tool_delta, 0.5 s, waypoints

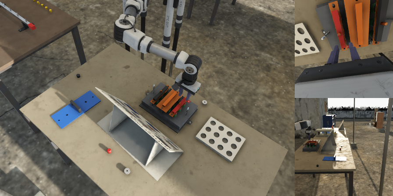R 215 917 678, 0 100 0, -78 0 63, 32. Base. Camera 1839, 3 81 58, 100 -3 0

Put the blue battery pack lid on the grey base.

R572670486500499457500 B500500500
